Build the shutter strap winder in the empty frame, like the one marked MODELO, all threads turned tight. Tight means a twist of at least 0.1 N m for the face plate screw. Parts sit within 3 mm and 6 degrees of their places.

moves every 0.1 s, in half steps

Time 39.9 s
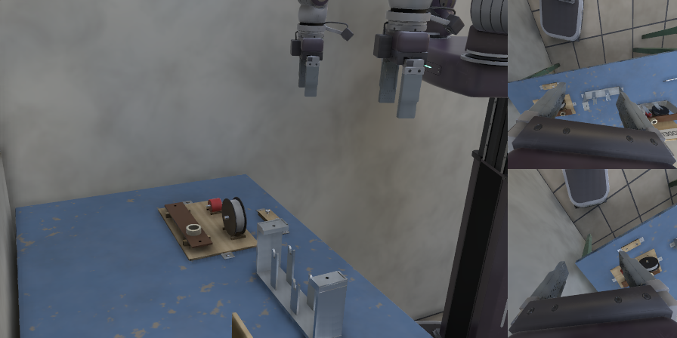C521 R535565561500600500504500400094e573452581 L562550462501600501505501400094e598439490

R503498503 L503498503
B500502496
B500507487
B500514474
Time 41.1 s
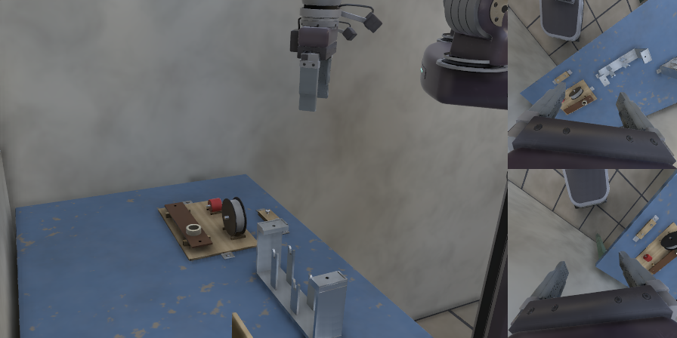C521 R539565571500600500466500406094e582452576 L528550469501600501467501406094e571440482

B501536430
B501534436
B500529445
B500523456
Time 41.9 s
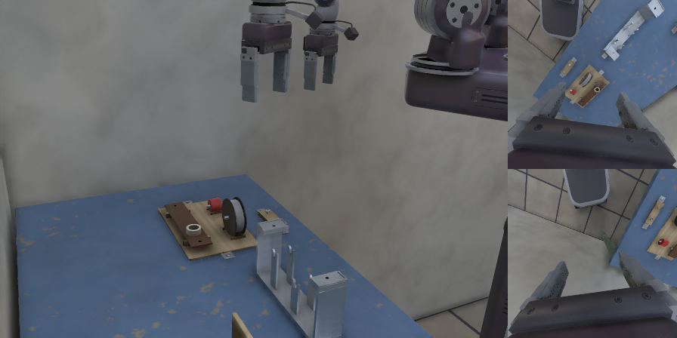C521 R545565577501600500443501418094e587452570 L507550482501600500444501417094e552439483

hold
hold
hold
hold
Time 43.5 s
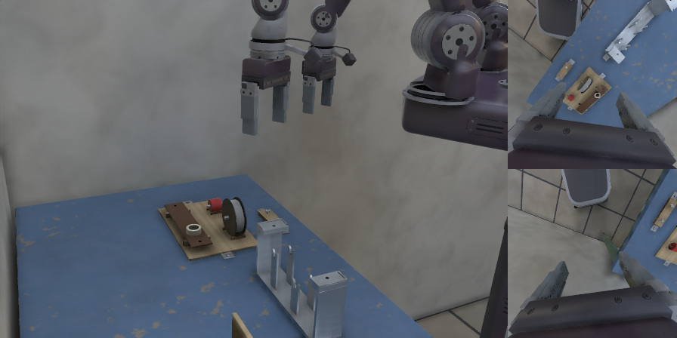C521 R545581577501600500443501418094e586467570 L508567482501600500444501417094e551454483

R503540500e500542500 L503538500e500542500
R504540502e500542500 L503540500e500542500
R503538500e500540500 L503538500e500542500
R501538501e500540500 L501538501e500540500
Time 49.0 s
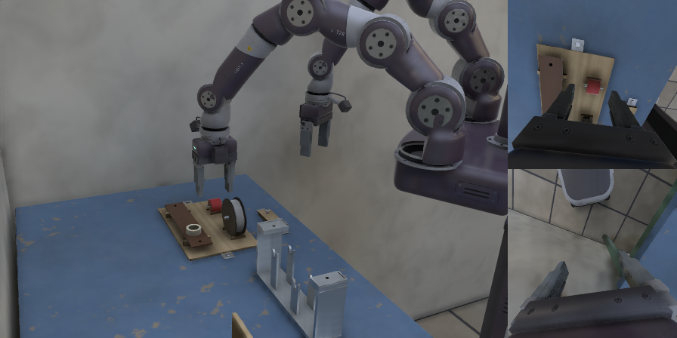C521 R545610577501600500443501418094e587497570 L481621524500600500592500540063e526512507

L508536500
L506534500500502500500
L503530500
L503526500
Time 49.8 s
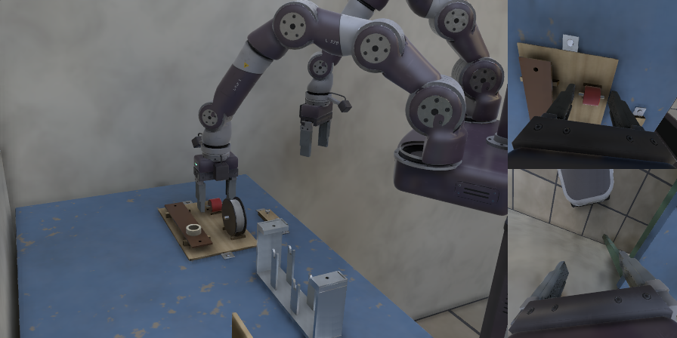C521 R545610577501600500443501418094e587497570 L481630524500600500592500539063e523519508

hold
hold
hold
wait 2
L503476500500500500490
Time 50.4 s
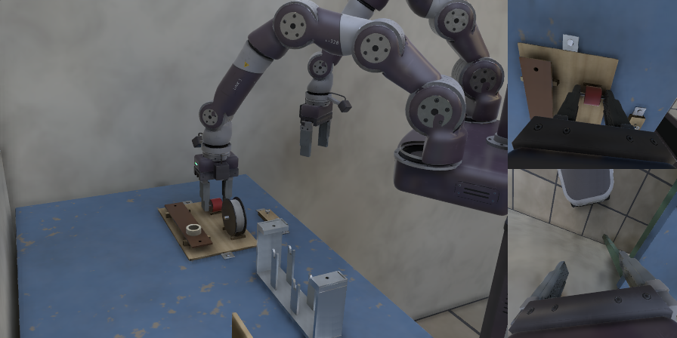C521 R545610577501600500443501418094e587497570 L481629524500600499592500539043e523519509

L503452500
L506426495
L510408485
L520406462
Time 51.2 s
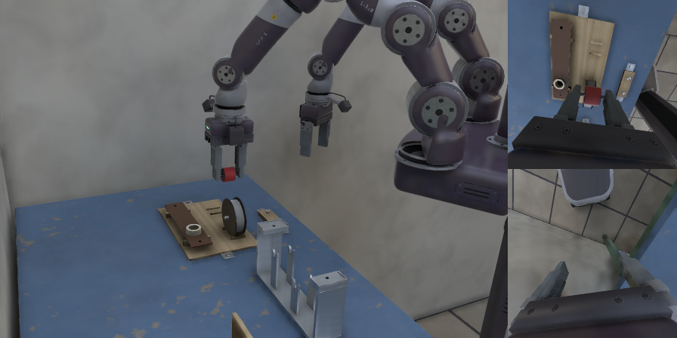C521 R545610577501600500443501418094e587497570 L489603508499600500592500539043e538496496

L549484403499498499500
L549484400
L550486401
L549486403
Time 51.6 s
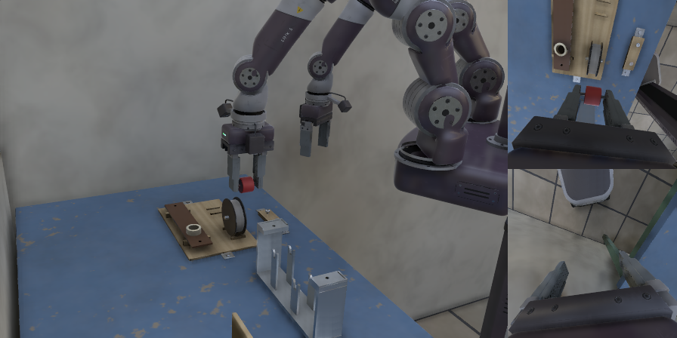C521 R545610577501600500443501418094e587497570 L500599484499600501592500540043e545489485

L550488401
L550490401499498499500
L551494400
L550498401
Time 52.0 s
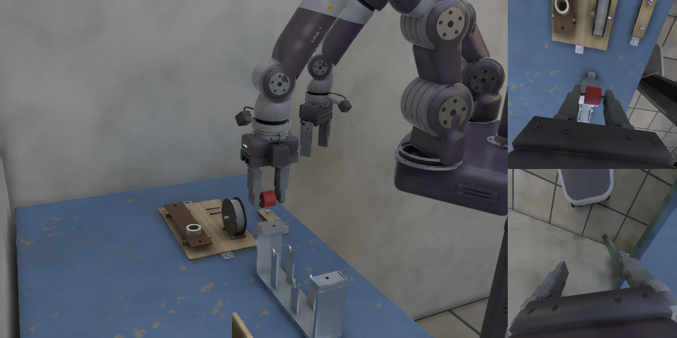C521 R545610577501600500443500418094e587497570 L510598463499600501591500540043e552486475

L548504405
L538520423
L527538447
L515544472
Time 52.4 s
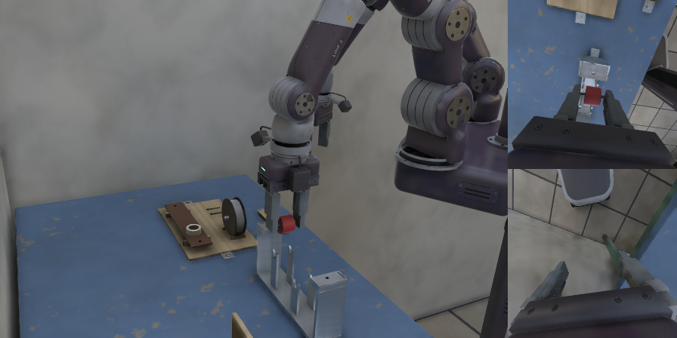C521 R545610577501600500443501418094e587497570 L517603449500600501591500540043e553488467

L506540489497500500500
L504524499
hold
hold
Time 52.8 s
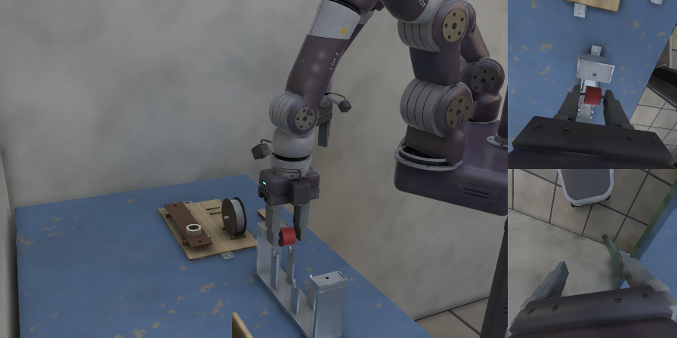C521 R545610577501600500443501418094e587497570 L517608449500600500591500541043e550491465

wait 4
L503498500
hold
hold
L501498499
L500498497500498500500
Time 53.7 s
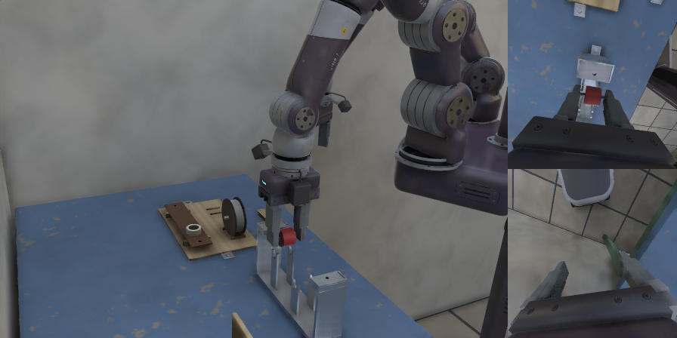C521 R545610577501600500443501418094e587497570 L517608448500600500591500541043e550491464

L500500497
L502500496
L502502496
L501506499
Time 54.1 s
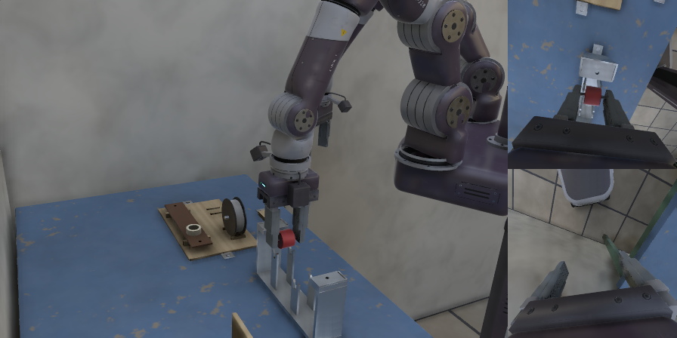C521 R545610577501600500443501418094e587497570 L517609447500600500591500541043e549491464

L501508501
L501508501
L503506500
L503508500
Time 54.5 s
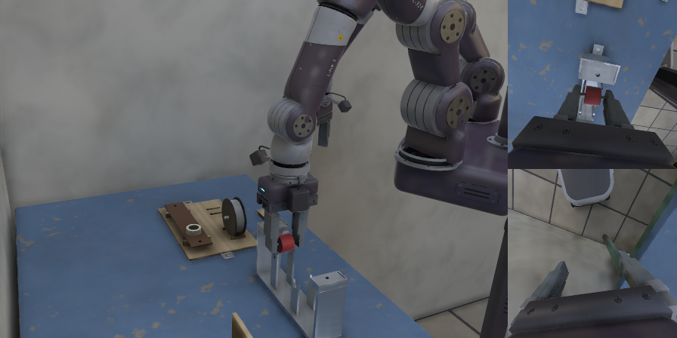C521 R545610577501600500443501418094e587497570 L517611447500600500591500541043e548493463

L503508500
L503508500
L503508500
L501508501
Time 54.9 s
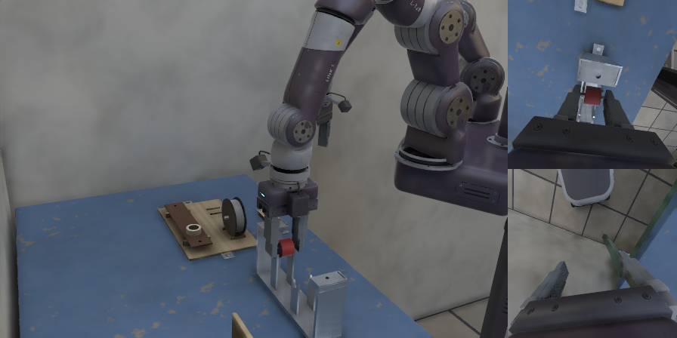C521 R545610577501600500443501418094e587497570 L517613447500600500591500541043e547494462

L501506501
L503506500
L503508500
L503508500
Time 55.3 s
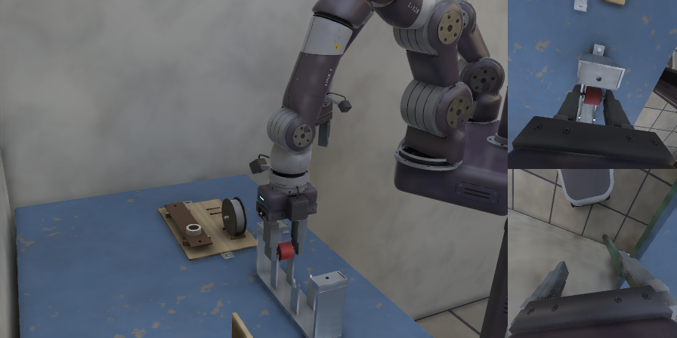C521 R545610577501600500443501418094e587497570 L516615448500600500591500541043e545495462

L503496500
hold
hold
hold
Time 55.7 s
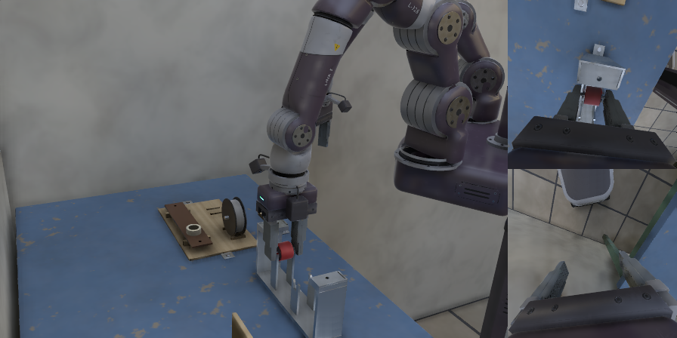C521 R545610577501600500443501418094e587497570 L516615447500600500591500541043e546495462

hold
L503498500
hold
L506496500
hold
L503502500
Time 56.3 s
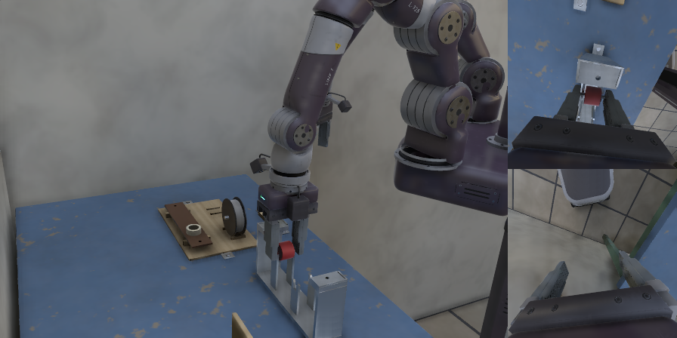C521 R545610577501600500443501418094e587497570 L517614447500600500591500541043e546495462

L501506501
L503508500
L504510499
L504508499
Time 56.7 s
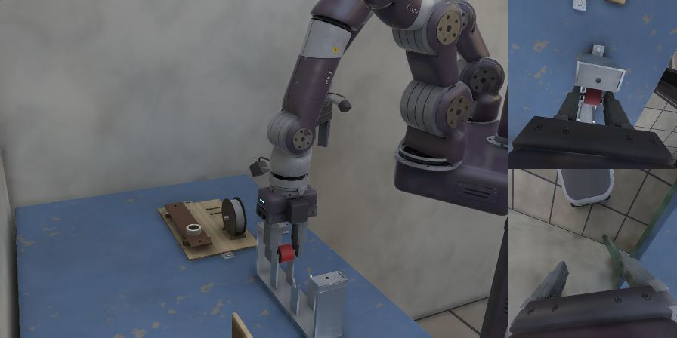C521 R545610577501600500443501418094e587497570 L517616448500600500591500541043e545496462

L504504499
L503498500
hold
hold
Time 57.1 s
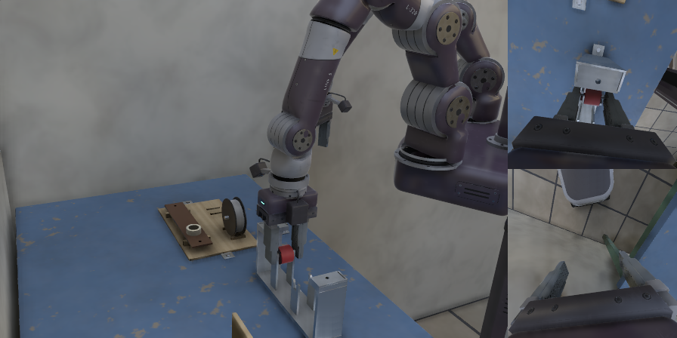C521 R545610577501600500443501418094e587497570 L517617448500600500591500541043e545496461

hold
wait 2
L503498497500500500513
hold
hold
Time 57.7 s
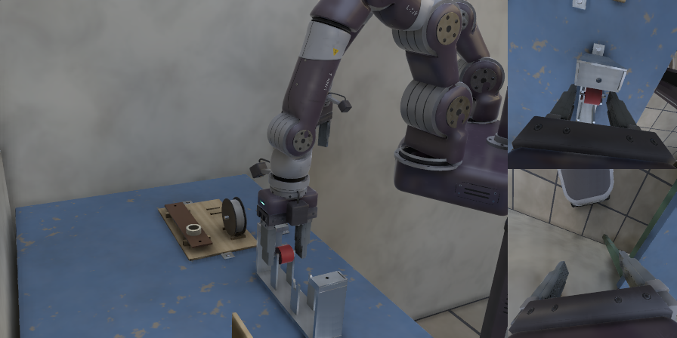C521 R545610577501600500443501418094e587497570 L517617447500600500591500541056e545497461

hold
hold
hold
L501478501
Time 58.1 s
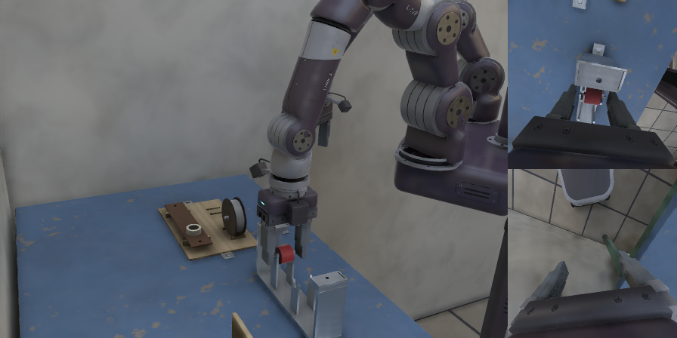C521 R545610577501600500443501418094e587497570 L517616447500600500591499541056e545497461

L503456503
L501434510499500501500
L494422522499500501497
L479438550
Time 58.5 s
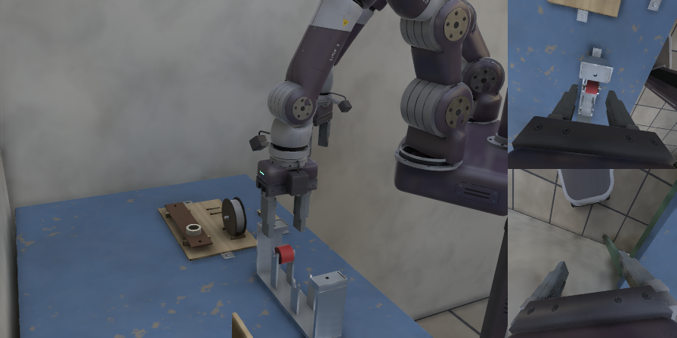C521 R545610577501600500443501418094e587497570 L516604450499600499591501541053e552489467

L465464574
L458486586
L454496592
L457500595
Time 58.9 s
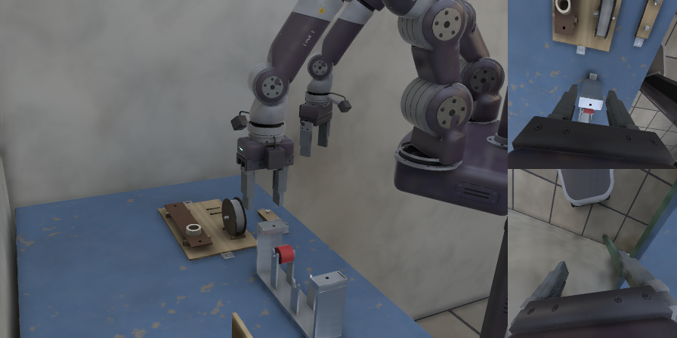C521 R544610577501600500443501418094e587497570 L506600469500600499591500541053e550488476

L457500595504500502497
L457502595
L457504592501500501500
L462510585
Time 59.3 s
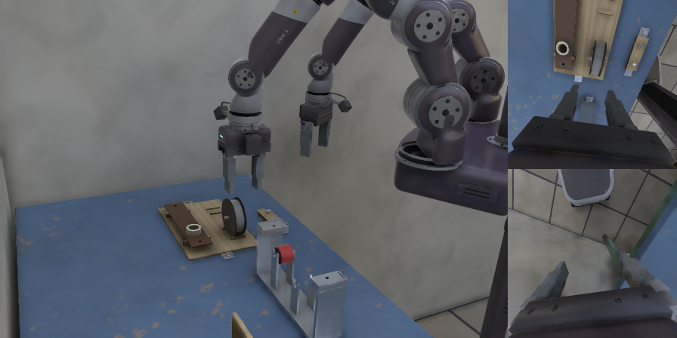C521 R545610577500600500443501418094e587497570 L496601488500600499591500541050e544491485

L469516573
L480524549
L491528525
L498518510
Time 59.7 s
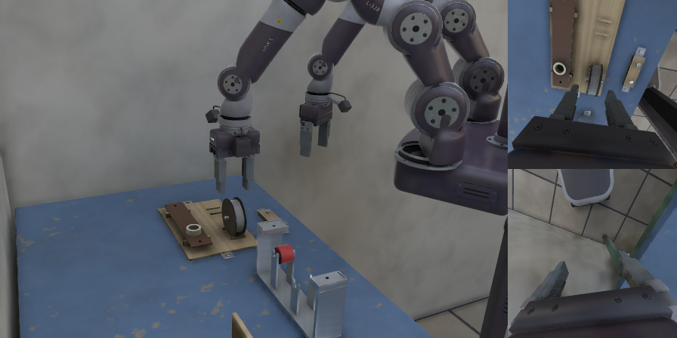C521 R545610577501600500443501418094e587497570 L492606497500600499591500541050e538495491

L500506503
L503500500
hold
hold
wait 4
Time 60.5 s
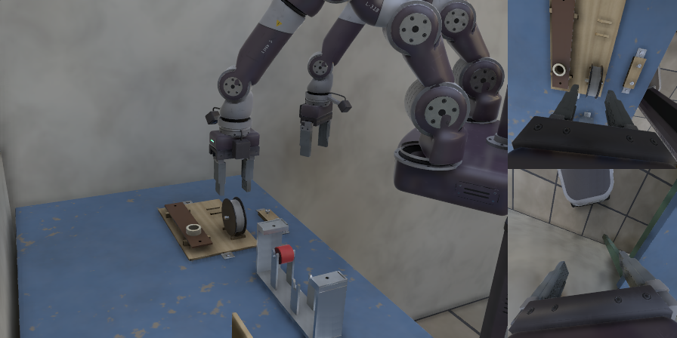C521 R545610577501600500443501418094e587497570 L492606497500600499591500541050e538496491

L504512502
L507528502500502500500
L506534503
L504530502
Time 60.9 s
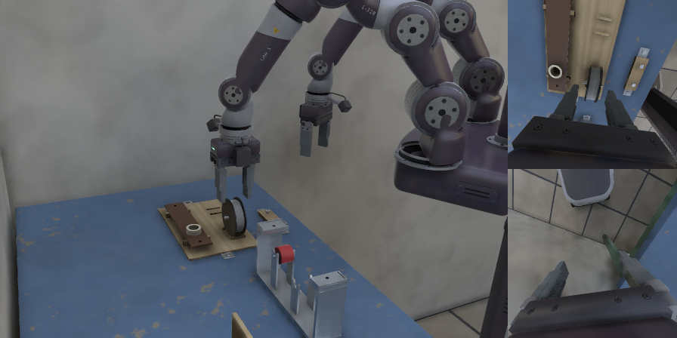C521 R545610577501600500443501418094e587497570 L493611497500600499592500540050e535499492

L504528502
L503524500501500501500
L503512500
L503502500
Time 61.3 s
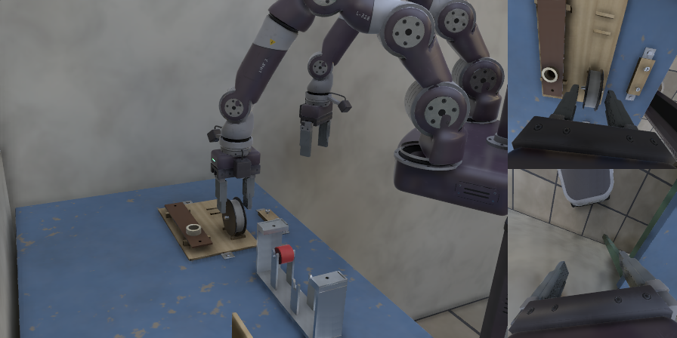C521 R545610577501600500443501418094e587497570 L493617497500600500592500540050e533502492

hold
hold
L503496500500500500468
hold
hold
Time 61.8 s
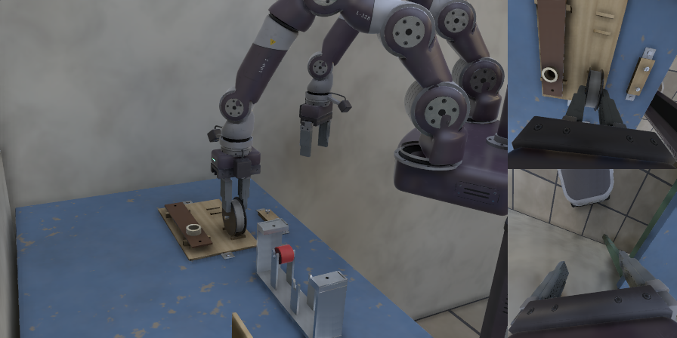C521 R545610577501600500443501418094e587497570 L493617497500600500592500540025e533502492

hold
hold
hold
L501478501500500500490
L503454497
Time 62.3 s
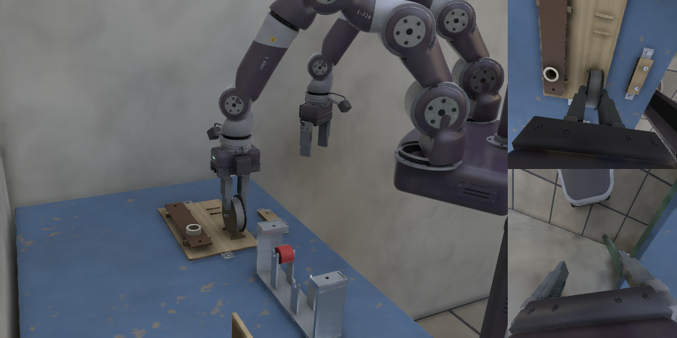C521 R544610577501600500443501418094e587497570 L493614497500600500592500540026e533501492

L507430488
L515414475
L524414456
L532424437
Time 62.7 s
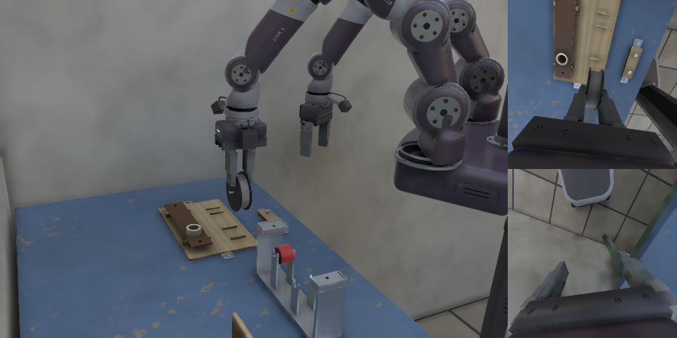C521 R545610577501600500443501418094e587497570 L496597490499600501592500540025e543491488

L538434426
L542442419
L544454412497498500500
L545466411
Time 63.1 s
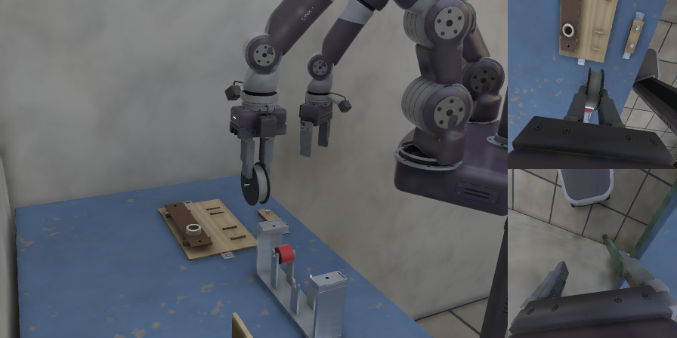C521 R545610577501600500443501418094e587497570 L503587475499600501591500541025e555483480

L547476407
L547486404
L549494403
L548496405
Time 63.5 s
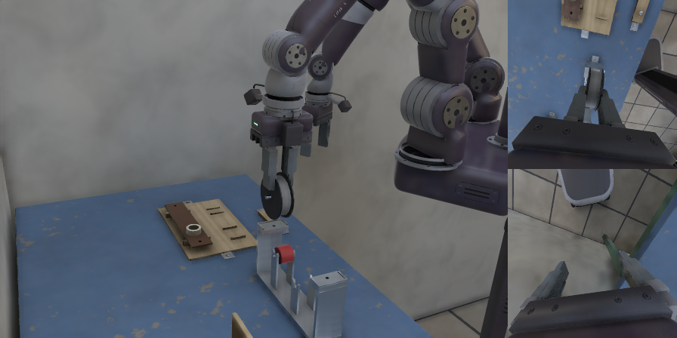C521 R545610577501600500443501418094e587497570 L514584452499600501591501541025e562481474

L548498405
L547502407497500497500
L541514418
L532528435
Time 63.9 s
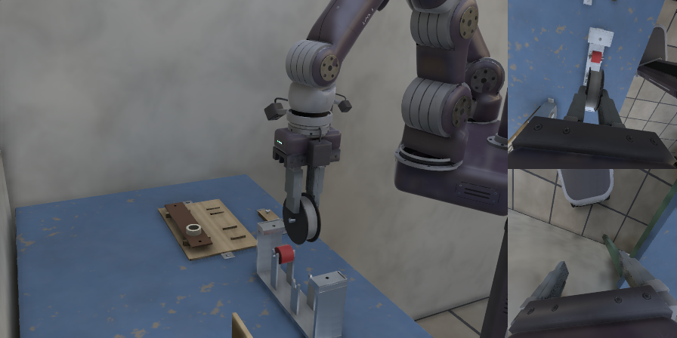C521 R545610577501600500443500418094e587497570 L522587434500600500591500541025e564482466

L523544460
L513554479
L506550492
L503540497
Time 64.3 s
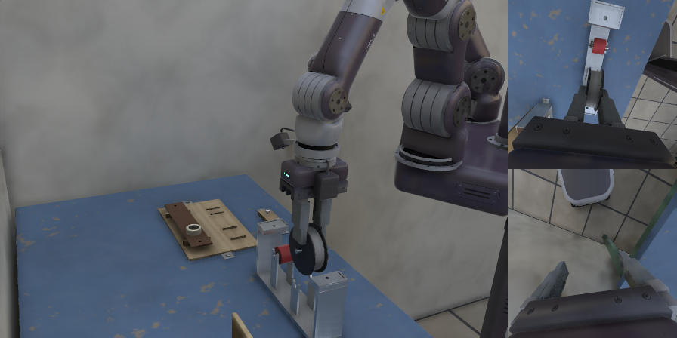C521 R545610577501600500443501418094e587497570 L524598430500600500591500541025e560486459

L503520500
hold
hold
hold
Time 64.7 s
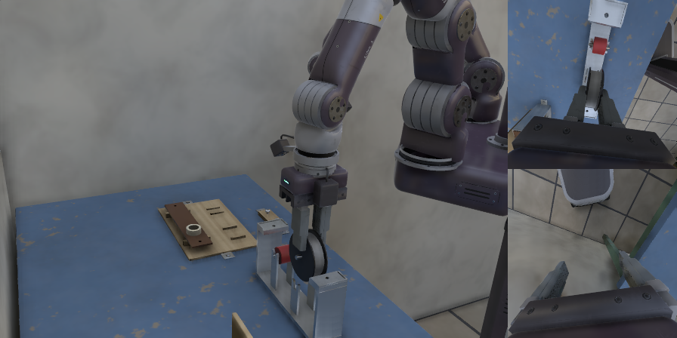C521 R545610577501600500443501418094e587497570 L525599430500600500591500541025e558488458

L501498501
hold
hold
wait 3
L501500501
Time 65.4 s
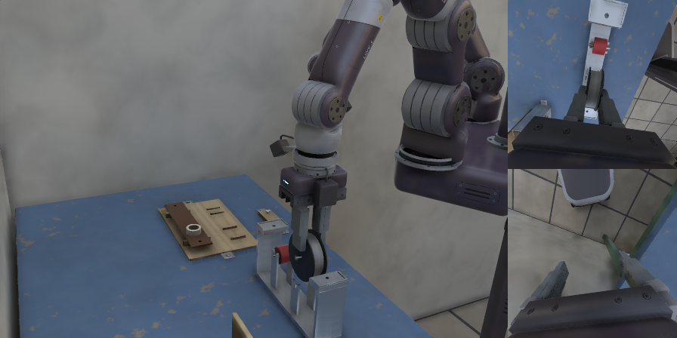C521 R545610577501600500443501418094e587497570 L524600430500600500591500541025e558488458

L500502500
L500506500
L503508500
L504508502
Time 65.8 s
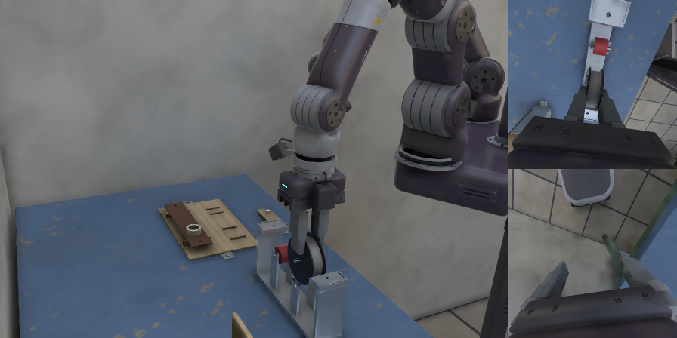C521 R545610577501600500443501418094e587497570 L524601430500600500591500541025e557489457

L504508502
L503508500
L503508500
L501508501
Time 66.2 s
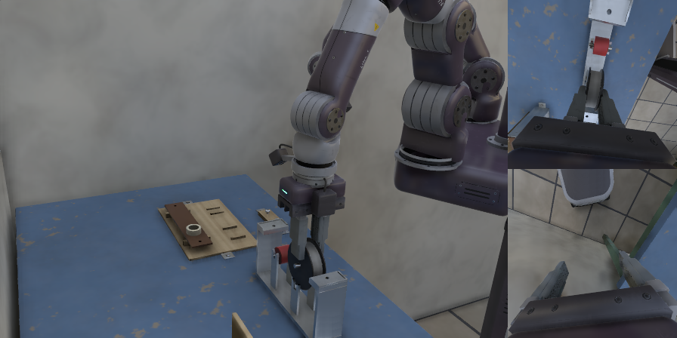C521 R545610577501600500443501418094e587497570 L524604430500600500591500541025e556490456

L501508501
L503506500
L503506500
L503508500
